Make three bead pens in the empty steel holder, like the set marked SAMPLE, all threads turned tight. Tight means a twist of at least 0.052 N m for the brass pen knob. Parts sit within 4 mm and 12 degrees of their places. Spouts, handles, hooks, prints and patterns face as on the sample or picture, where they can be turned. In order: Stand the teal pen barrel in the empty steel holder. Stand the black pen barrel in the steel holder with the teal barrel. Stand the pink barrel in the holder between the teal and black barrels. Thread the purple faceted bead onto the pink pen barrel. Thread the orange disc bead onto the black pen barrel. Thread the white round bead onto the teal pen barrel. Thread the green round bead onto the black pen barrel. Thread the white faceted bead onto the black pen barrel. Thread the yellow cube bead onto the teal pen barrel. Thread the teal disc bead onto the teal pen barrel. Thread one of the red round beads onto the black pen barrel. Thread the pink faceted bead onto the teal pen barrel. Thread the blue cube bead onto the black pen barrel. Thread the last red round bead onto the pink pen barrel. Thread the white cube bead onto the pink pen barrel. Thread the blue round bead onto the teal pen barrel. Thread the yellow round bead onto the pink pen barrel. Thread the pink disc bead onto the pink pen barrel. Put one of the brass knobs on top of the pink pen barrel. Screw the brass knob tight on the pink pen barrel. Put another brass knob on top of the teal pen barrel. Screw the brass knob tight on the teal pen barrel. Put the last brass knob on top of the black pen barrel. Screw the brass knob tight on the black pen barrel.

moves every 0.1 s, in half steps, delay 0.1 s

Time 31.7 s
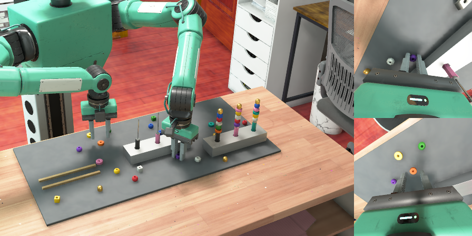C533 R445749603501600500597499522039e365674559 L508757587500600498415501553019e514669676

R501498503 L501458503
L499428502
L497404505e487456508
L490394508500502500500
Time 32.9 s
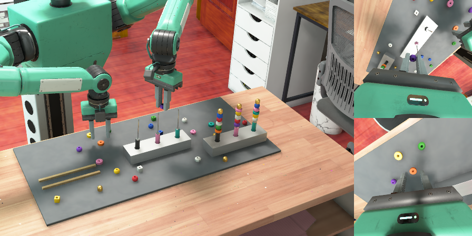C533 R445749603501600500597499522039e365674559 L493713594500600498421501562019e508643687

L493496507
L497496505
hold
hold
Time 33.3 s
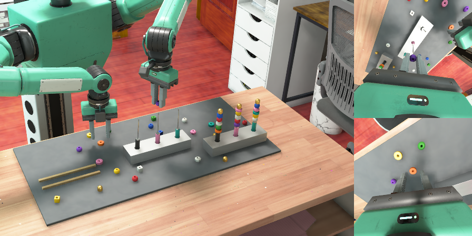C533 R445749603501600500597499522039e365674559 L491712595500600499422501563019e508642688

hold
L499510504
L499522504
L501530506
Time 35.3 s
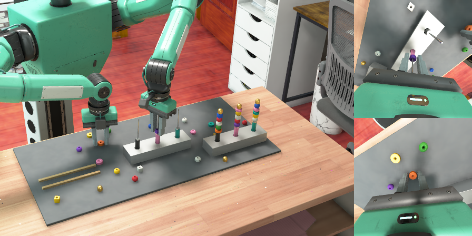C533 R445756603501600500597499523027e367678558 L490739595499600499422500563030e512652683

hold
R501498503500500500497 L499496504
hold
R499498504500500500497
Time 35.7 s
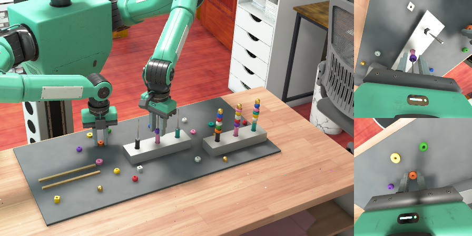C533 R445756603501600500597499523021e366678558 L490739595500600499422500563030e512652683

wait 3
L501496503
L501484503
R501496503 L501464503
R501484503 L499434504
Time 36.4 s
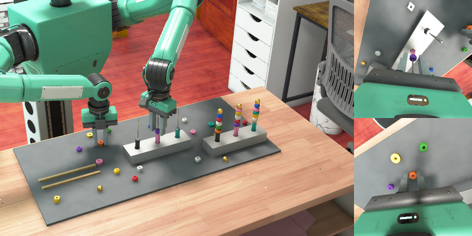C533 R445756603501600501597499523021e366678558 L491738595500600499422500563030e512652683

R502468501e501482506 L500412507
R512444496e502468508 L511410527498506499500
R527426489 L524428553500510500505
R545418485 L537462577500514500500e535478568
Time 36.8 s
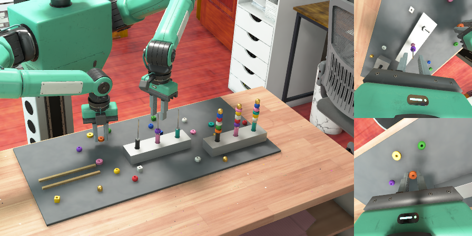C533 R446749602501600501597499523021e366674559 L491722597500600498423501564030e511645689

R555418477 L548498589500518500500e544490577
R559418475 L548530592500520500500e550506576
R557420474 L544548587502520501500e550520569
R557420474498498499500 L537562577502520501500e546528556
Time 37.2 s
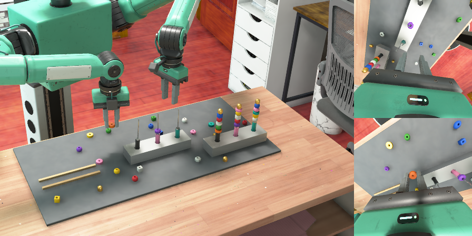C533 R457732597501600501597499523021e371667562 L501720614500600498432502573035e520642705

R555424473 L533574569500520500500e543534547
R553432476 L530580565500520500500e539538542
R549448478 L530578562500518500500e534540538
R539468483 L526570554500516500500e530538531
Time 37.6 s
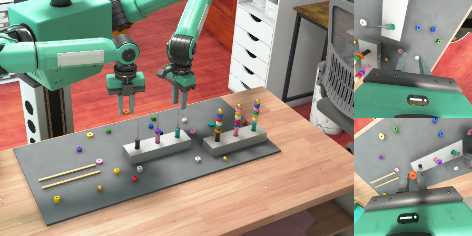C533 R469716591501600501597499524021e379660566 L509735629499600498444501583035e529648717

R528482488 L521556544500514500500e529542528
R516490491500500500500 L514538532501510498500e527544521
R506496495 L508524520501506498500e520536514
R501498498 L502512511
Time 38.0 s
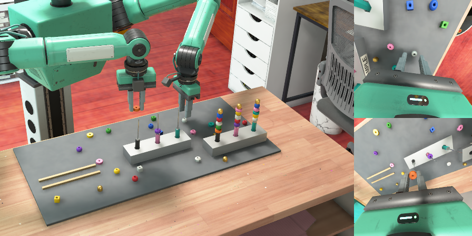C533 R476711588501600501597499524021e384659568 L514748639499600498453501588035e536657725

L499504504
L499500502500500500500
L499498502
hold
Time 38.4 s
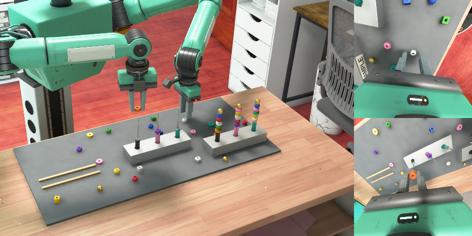C533 R476711588501600501597499524021e385659568 L515750640500600498454501589035e537659726

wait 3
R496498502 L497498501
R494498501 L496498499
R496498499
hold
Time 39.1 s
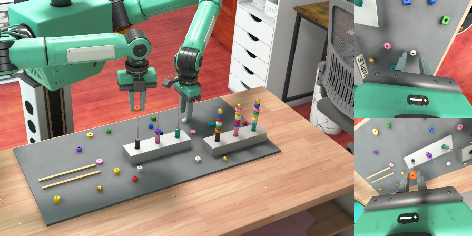C533 R476711588501600501597499524021e384659568 L515750640499600498454501589035e537659726

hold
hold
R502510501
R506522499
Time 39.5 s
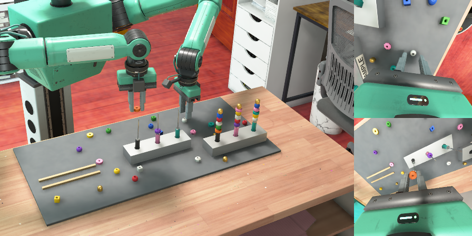C533 R476711588501600501597499524021e384659568 L515750640499600498454501589035e537659726

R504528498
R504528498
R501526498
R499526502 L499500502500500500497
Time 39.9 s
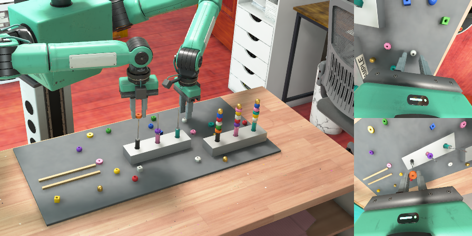C533 R477717587501600501597499524021e386662567 L515750640499600498454501589035e537659726

R495536504 L497510501
R493548503 L497520501500500500497
R493556503 L497524501
R493560503 L497524501
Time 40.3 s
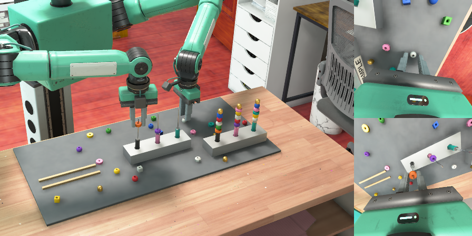C533 R477726587501600501597499524021e386666565 L515753640499600499454501589029e537660725

R494552505e503520495 L497520501
R495538504 L499512502
R496520502 L498504503
R498508503
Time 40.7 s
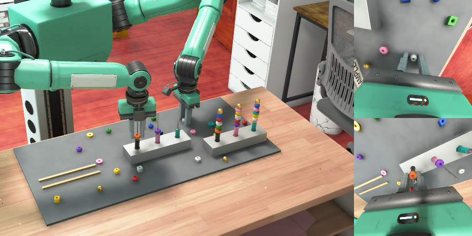C533 R476737587501600501597499524021e386670564 L515757640499600499454501589029e538662723

hold
hold
R497498501500500500511 L500498500500500500497
hold
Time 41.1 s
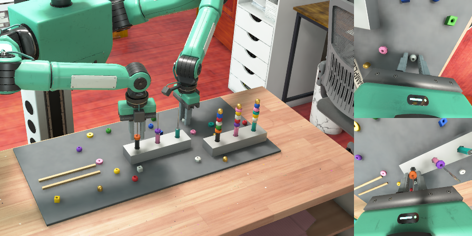C533 R476737588501600501597499524023e386671564 L515757640499600499454501589029e538662723

L497498501
L496498502500500500497
hold
L499498502500500500497
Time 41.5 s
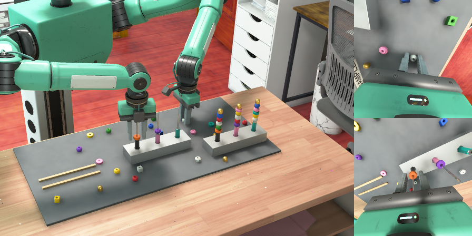C533 R476737587501600501597499524032e386671564 L514757640499600499454501589023e538662723

hold
L499500502498500499497
hold
L499500502500500500497
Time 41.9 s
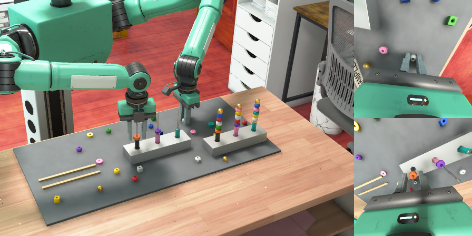C533 R476737588501600501597499524032e386671564 L515757640500600498454502589018e538662724

hold
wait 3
R499496502
R499486502
R499470502 L499496502
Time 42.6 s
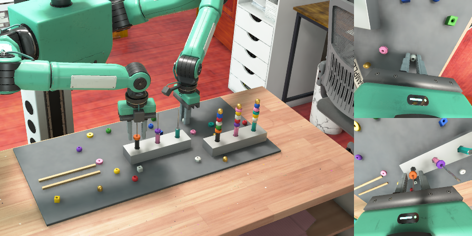C533 R476737587501600501597499524032e386671564 L515757640499600498454501589017e538663724

R499442502 L499484502
R496418502 L497468498
R490408510 L493444485
R480418522500500500503e489460512 L490424469e482470480
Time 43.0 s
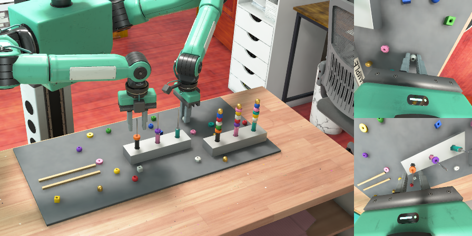C533 R476726588501600501597499524032e385666565 L515754640499600498454501589017e537661724

R463466543 L488416450e476466464
R449518560 L486418439
R447552563 L485420434
R451564561 L485420434500498500500
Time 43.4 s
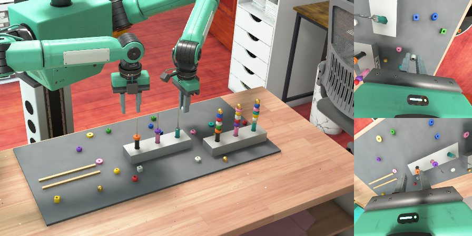C533 R469718596501600500597499524035e380661566 L512737630499600498454501589017e533654719

R452568559500502500500 L487422435
R452568559e497518493 L486424436e464478443
R453568557e503518495 L486432439
R455564554e506522495 L487446445
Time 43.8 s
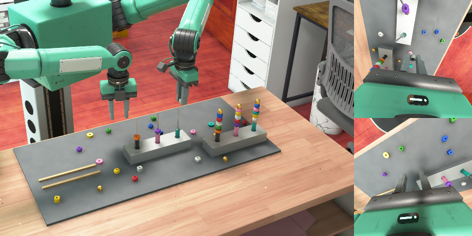C533 R459733608501600500597499523035e378665564 L510721615499600499453501588017e526649708

R463554547e511522495 L491466457
R472542537e509516497 L494482469
R481530528 L497492483
R487518518 L497498493
